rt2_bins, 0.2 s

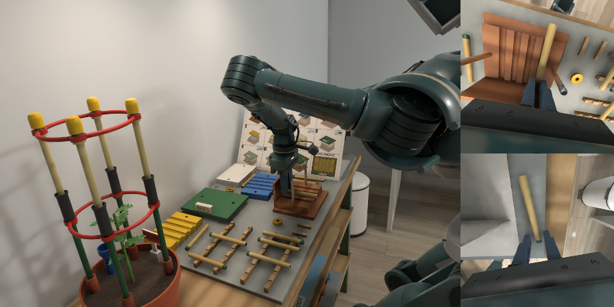R 517 -271 30, 0 0 -100, 55 -84 0, 26. L 411 168 79, 0 0 -100, -36 93 0, 11. Base. Camera -202 807 566, 75 -54 -37, -61 -78 -11

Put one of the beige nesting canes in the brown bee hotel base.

0 128 128 127 128 128 128 194 128 128 128 128 128 128 254 128 128 128
